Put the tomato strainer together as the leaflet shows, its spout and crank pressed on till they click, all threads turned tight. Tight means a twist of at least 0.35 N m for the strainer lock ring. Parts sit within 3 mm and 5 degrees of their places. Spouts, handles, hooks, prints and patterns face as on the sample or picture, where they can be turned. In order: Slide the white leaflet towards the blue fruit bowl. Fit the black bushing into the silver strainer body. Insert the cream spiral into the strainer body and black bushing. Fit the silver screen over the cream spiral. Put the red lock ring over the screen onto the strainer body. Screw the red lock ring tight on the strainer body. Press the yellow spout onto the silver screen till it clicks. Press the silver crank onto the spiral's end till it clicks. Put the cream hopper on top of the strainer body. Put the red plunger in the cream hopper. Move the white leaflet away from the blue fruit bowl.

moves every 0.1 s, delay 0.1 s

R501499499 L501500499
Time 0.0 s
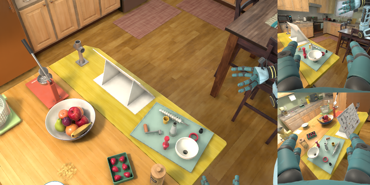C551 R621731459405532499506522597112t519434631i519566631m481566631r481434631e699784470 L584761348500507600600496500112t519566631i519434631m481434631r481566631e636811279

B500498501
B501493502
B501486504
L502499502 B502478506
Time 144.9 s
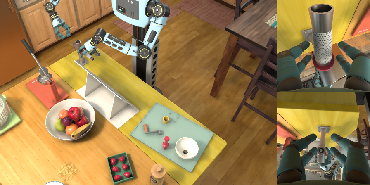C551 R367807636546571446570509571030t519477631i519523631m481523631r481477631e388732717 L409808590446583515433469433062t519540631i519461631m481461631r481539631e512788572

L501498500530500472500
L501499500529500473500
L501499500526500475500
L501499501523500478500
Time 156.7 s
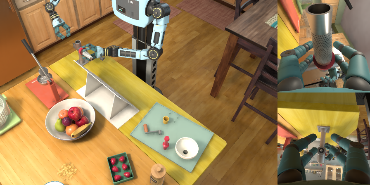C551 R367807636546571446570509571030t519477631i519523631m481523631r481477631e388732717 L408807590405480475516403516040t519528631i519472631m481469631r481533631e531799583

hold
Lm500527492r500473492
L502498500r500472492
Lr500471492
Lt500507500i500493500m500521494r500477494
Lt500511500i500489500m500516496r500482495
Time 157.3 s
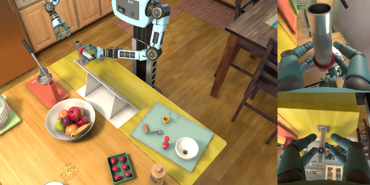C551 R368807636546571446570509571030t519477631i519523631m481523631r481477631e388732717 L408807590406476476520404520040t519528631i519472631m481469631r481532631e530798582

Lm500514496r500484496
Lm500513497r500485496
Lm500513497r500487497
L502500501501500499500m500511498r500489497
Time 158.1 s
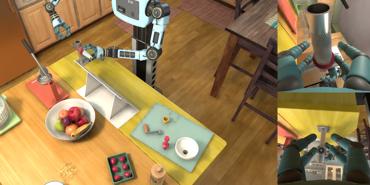C551 R367807636546571446570509571030t519477631i519523631m481523631r481477631e388732717 L408807590406477475519404519062t519539631i519461631m481468631r481532630e530798582

L502499500511500489500m500505499r500495499
L502499500518500483500m500503499r500496499e514506517
L502498500523500479500m500502500r500497500
L502497500526500476500m500501500r500498500
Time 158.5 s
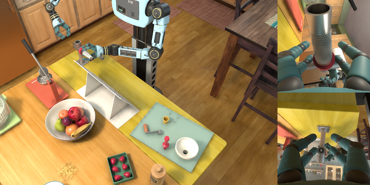C551 R368807636546571446570509571030t519477631i519523631m481523631r481477631e388732717 L407807590404492473507400507062t519539631i519461631m481468631r481534630e534800585

L502498500528501474500m500499500r500499500
L501499501529501473500r500501501
L502500502529501472500m500500499r500505501
L502499503529501471500m500499500r500506501
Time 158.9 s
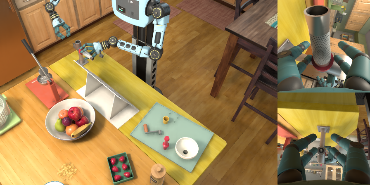C551 R367807636546571446570509571030t519477631i519523631m481523631r481477631e388732717 L407807589407529476477406475062t519539631i519461631m481464631r481533630e532798581

L502499503529501471500r500505500
L501499502530501472500m500498501
L501499501530501472500m500497501r500502500
L501499500530500472500e463483495
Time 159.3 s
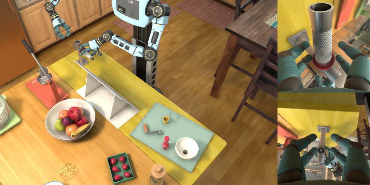C551 R368807636546571446570509571030t519477631i519523631m481523631r481477631e388732717 L408808590424564493448433447062t519539631i519461631m481463631r481538631e521792573

L501499500529500472500
L501498500529500472500m500499500
L501498501529501472500
L501498500529500472500
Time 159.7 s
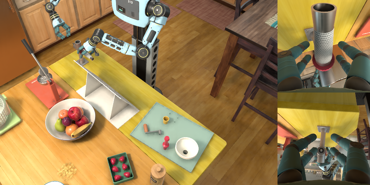C551 R368807636546571446570509571030t519477631i519523631m481523631r481477631e388732717 L408808591450584520432476430062t519539631i519461631m481461632r481539631e508786572

L501499500529500473500
L501499500526500475500
L502499501523500479500
L502499501517500484500
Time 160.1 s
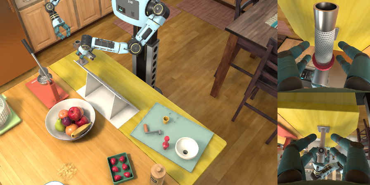C551 R367807636546571446570509571030t519477631i519523631m481523631r481477631e388732717 L409808591480584550432525431062t519539631i519461631m481460632r481539631e495777573

L502500500511500489500e482478501
hold
hold
L502499500
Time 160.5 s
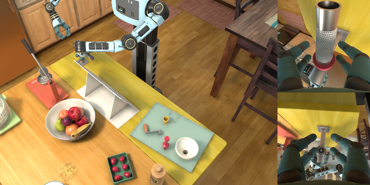C551 R367807636546571446570509571030t519477631i519523631m481523631r481477631e388732717 L409808592493577564438547437062t519539631i519461631m481460631r481539631e488769574

hold
hold
Lt500494500i500506500m500505500r500494500
Lt500489500i500511500m500511500r500489500
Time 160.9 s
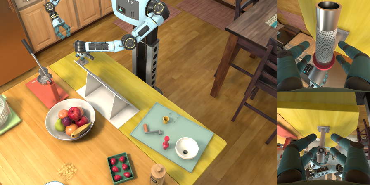C551 R368807636546571446570509571030t519477631i519523631m481523631r481477631e388732717 L409808592493577564438546437062t519539631i519461631m481460632r481539631e488769574

Lt500499500i500502500m500501500r500498500
Lt500490498i500516497m500516497r500484497
Lt500479494i500532489m500533489r500467489
L502499500499500501500t500467487i500547476m500548476r500452476
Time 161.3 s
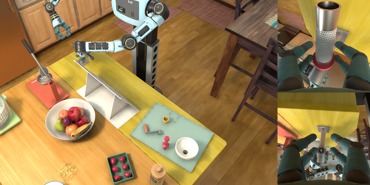C551 R367807636546571446570509571030t519477631i519523631m481523631r481477631e388732717 L409808592493577564438546437040t519529631i519473630m481468631r481532631e488769574

L502499500498500502500t500476489i500536480m500547476r500452476
L502498500497499504500t500514504i500482505m500503500r500496500
L502498499493500507500t499518506i500477506m500504501r500495500
L502498499488500511500t499520505i500475505r500494500
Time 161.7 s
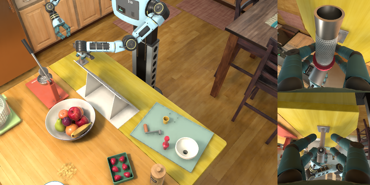C551 R368807636546571446570509571030t519477631i519523631m481523631r481477631e388732717 L409808592491578562437544436012t519516627i519488627m481469631r481532631e489771573

L502499500482500516500t500508502i500488502m500507500r500492500
L503499501478500521500t500499500i500500499m500509499r500492499
L503500502476500523500t500495499i500505499m500510499r500492499
L503500502475500524500m500511499r500491499
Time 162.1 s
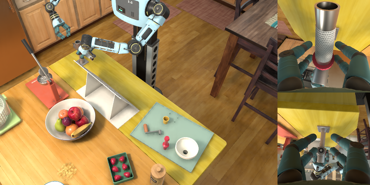C551 R367807636546571446570509571030t519477631i519523631m481523631r481477631e388732717 L409808591476585547432519430049t519532632i519467631m481467632r481532632e497777571

L502500502475501524500i500503500m500511498r500490498
L502500501475501525500t500499500m500512498r500489498
L502500501475501525500m500513498r500488498
L502500501475500525500m500513497r500487497
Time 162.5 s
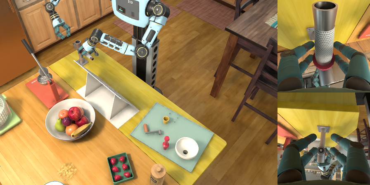C551 R368807636546571446570509571030t519477631i519523631m481523631r481477631e388732717 L408808591447583517433471432040t518528631i519472631m481468632r481532632e508784569

L502500501475500525500m500514497r500486497
L502500501475500525500m500515497
L502500501475500525500r500485497e528515511
L502500501474500525500m500516496r500484497
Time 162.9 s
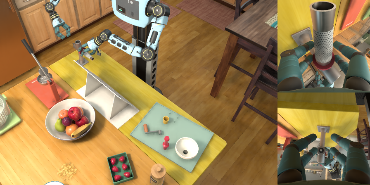C551 R368807636546571446570509571030t519477631i519523631m481523631r481477631e388732717 L408808591426568497445438444040t518528631i519472631m481468632r481532632e519789569

L502500501474500525500m500517496
L502500500474500525500m500518496r500483496
L502500500474500525500m500519496
L502500500474500525500r500482496
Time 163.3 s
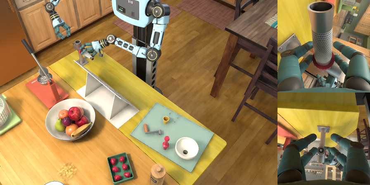C551 R368807636546571446570509571030t519477631i519523631m481523631r481477631e388732717 L407807590408534479472408471040t518528631i519472631m481468631r481531632e528794574

L502500500474499525500m500520495r500482496
L502501500474499524500m500521495r500481496e506510525
L502501501476500522500m500522495r500481495
L502501501479501519500m500523494r500480495
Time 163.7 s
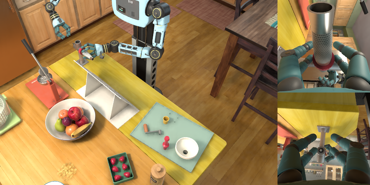C551 R368807637546571446570509571030t519477631i519523631m481523631r481477631e388732717 L407807590404502473498400497040t518528631i519472631m481468631r481531631e534799585

L502500500485501515500m500523494r500479495
L502499500489500510500r500477494
L502498501494500506500m500523494r500476494
Lr500475494
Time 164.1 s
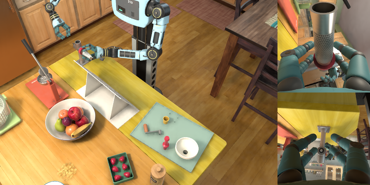C551 R367807636546571446570509571030t519477631i519523631m481523631r481477631e388732717 L407807591406478476518403518040t518528631i519472631m481470631r481533632e530798582

Lr500474493
Lm500524493r500473492
hold
Lt500507500i500493500m500518495r500479494
Lt500511500i500488500m500512497r500484496
Lm500511497r500485496
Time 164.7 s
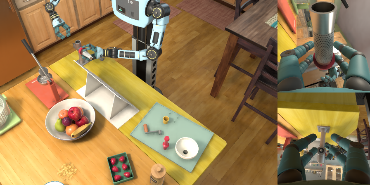C551 R367807636546571446570509571030t519477631i519523631m481523631r481477631e388732717 L407807591406476476520404519040t518528631i519472631m481469631r481533632e530798582

Lm500509497r500486496
L502498500500500500500m500508498r500488497
Li500499500m500507498r500489497
L503499500500500499500m500506499r500491498
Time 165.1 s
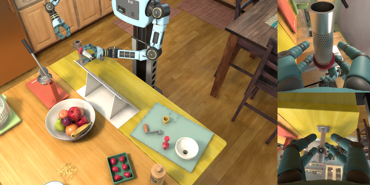C551 R367807636546571446570509571030t519477631i519523631m481523631r481477631e388732717 L407807591406476476520404519061t518539631i519461631m481468631r481533631e530798582

L503499500501500499500m500505499r500492498
L503499500502499498500m500504499r500493498
L502499500506499494500m500502499r500494498
L502498500510499490500m500501500r500495499
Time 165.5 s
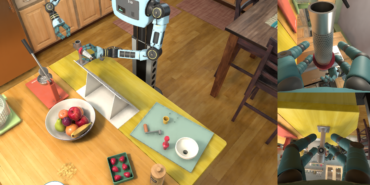C551 R367807636546571446570509571030t519477631i519523631m481523631r481477631e388732717 L407807591405478476518403517062t518539631i519461631m481468631r481533631e530798582

L502498499517499484500m500499500r500496499
L502497498522499480500m500498500r500497500e511505514
L502496498526500477500m500497500r500498500
L501497500528501474500m500497500r500499500
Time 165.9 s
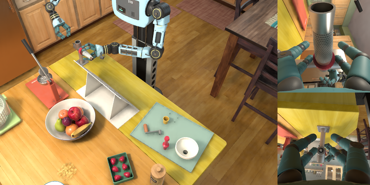C551 R368807636546571446570509571030t519477631i519523631m481523631r481477631e388732717 L407807591404495473504400504062t518539631i519461631m481467630r481534630e535801588

L501500501529502472500m500498500r500503501
L501501503529502471500m500499500r500506501
L502500504529501471500m500498501r500506501
L502499503529501471500r500505500
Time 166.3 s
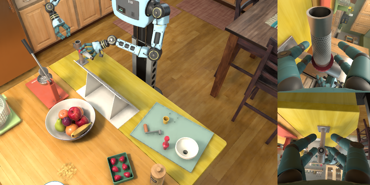C551 R367807636546571446570509571030t519477631i519523631m481523631r481477631e388732717 L407807590410538479470410467062t518539631i519461631m481462631r481535631e530797578

L501499502530501471500e465484487
L501499501530501472500
L501498500530500472500
L501498500529500472500
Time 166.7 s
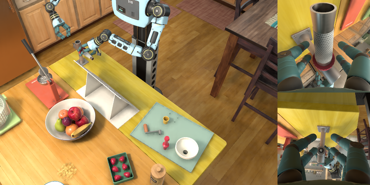C551 R368807636546571446570509571030t519477631i519523631m481523631r481477631e388732717 L408808591429571500443443441062t518539631i519461631m481461631r481539631e518791573

L501498500529500472500
L501498501529500472500e460478504
L501498500529500472500
L501498500529500473500
